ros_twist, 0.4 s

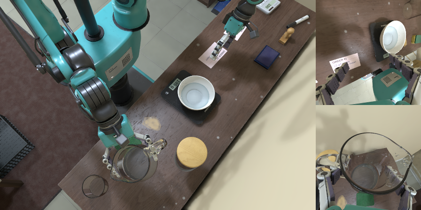R 530 -303 1047, 68 -22 -70, -42 -90 -12, 104. L 472 244 939, 0 -42 -91, 0 -91 42, 116. Camera 625 -315 1760, -22 26 -94, 76 65 0

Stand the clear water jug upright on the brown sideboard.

right_twist: {linear: {x: 0.114, y: -0.055, z: -0.073}, angular: {x: -0.18, y: 0.02, z: -0.43}}
right_gripper: {position: 0.094}
left_twist: {linear: {x: 0.002, y: 0.000, z: -0.001}, angular: {x: 0.00, y: 0.00, z: 0.00}}
left_gripper: {position: 0.116}
